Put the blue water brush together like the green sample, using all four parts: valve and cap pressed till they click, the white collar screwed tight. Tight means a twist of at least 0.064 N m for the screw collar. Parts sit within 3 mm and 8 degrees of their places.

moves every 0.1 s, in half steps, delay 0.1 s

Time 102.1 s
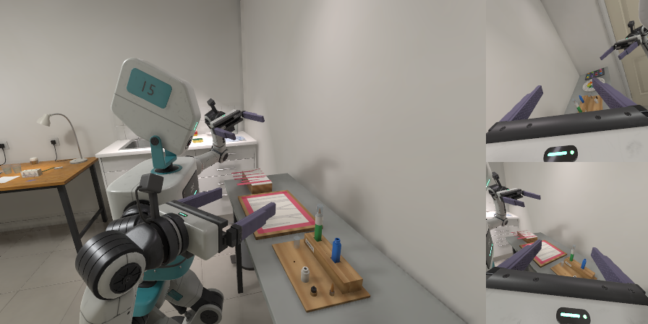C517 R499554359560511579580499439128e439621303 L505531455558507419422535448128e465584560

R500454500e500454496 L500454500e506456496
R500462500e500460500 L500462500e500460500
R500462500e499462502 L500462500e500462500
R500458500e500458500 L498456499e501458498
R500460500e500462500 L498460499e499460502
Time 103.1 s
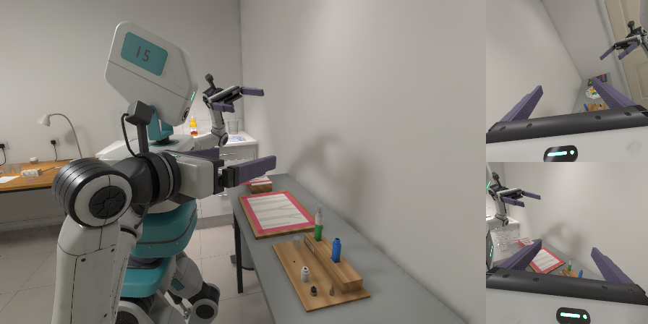C517 R499530359560511579580499439128e439597302 L505507455558507419422535448128e466561559

R500460500e500460500 L500460500e500460500
R500460500e500462500 L500460500e499460502
R500464500e501464503 L500464500e497464503
R500474500e500474509 L500474500e489468506
R500486500e499486506 L500486500e491480505
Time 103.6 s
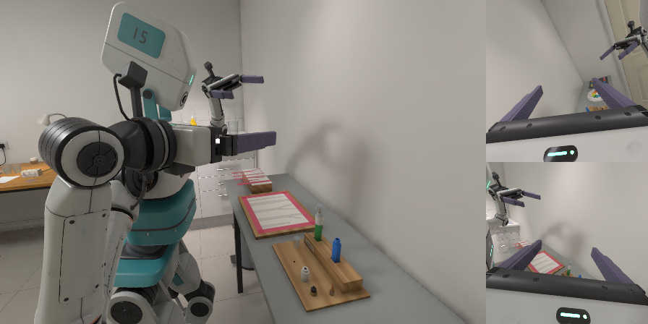C517 R499520359560511579580499439128e439586302 L505497455558507419422535448128e466550559

hold
hold
hold
L500498500
hold
R506508501499500502460
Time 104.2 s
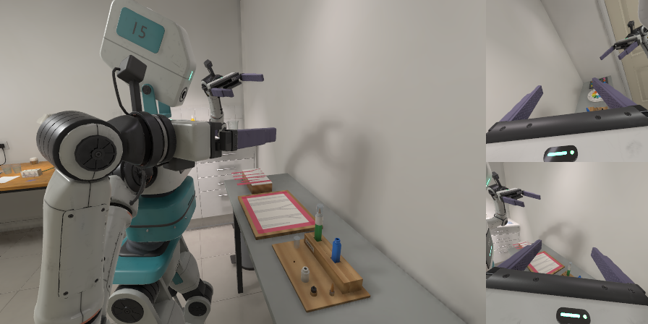C517 R499519359560511579580499439128e439584303 L505496455558507419422535448128e465547560

R520526505496502509460
R538546509495502515460
R553564514494504522500
R563576516491504524460
R569578519490504526460
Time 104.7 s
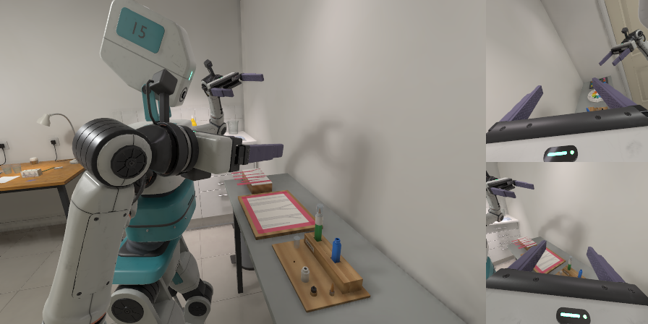C517 R507529361560521577578506438094e437584303 L505496455558507419422535448128e465547560

R572580520489506528460
R572580520487508527462
R567584518484512526500
R558592514480516524500
R547596509479520521500
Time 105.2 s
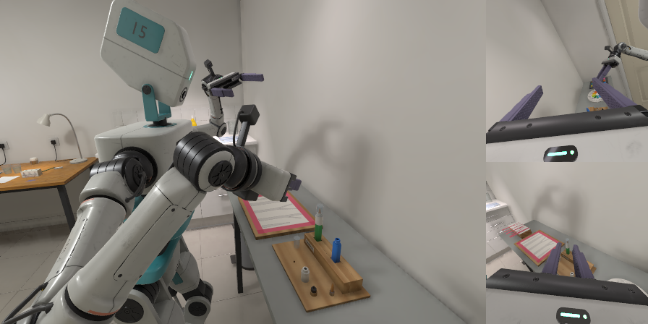C517 R526552367556545570571517432029e436570296 L505496455558507419422535447128e465547560

R536600503478522519500e502432486
R526600497478524514500e512472497
R517600492477526511500e522514506
R510602492477526511500e530536512
R508600488475526511500
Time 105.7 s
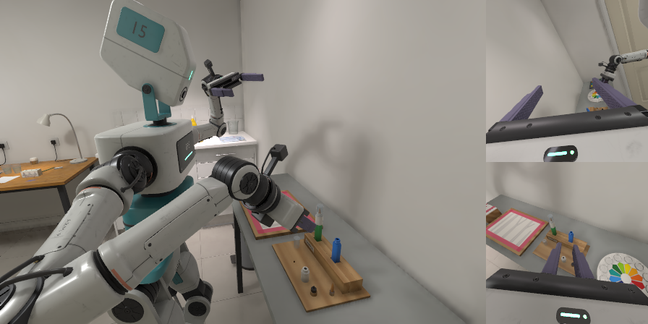C517 R535580367558567546553512416029e439559294 L505496455558507419422535448128e465547560

R509596491479522508500
R513588495485516504500
R515576500490510502500
R514556502
R510532502
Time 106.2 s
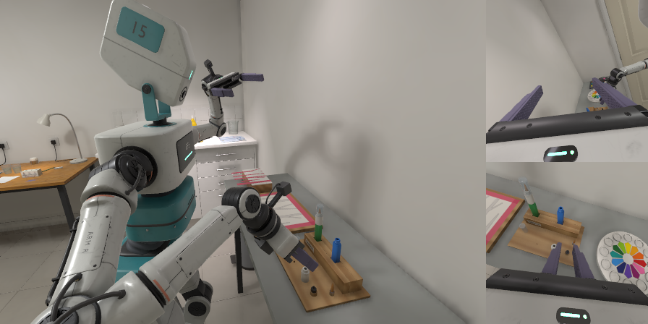C517 R539606366560576524537500407029e446572299 L505496455558507419422535448128e465547560

R504512502
hold
R500500500
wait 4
R508522497
R513544495
